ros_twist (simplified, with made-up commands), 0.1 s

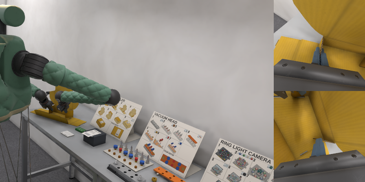R 669 12 916, 58 20 -79, 82 -11 57, 0. L 689 189 885, 66 3 -75, 4 -100 0, 2. Base. Camera -1048 -1396 1704, 88 40 -25, 43 -89 11

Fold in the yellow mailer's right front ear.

right_twist: {linear: {x: -0.216, y: -0.153, z: 0.103}, angular: {x: -0.26, y: 0.07, z: 0.08}}
right_gripper: {position: 0.000}
left_twist: {linear: {x: -0.003, y: -0.002, z: 0.003}, angular: {x: 0.00, y: 0.00, z: 0.00}}
left_gripper: {position: 0.000}
cmd_vel: {linear: {x: 0.000, y: 0.001}, angular: {z: 0.01}}
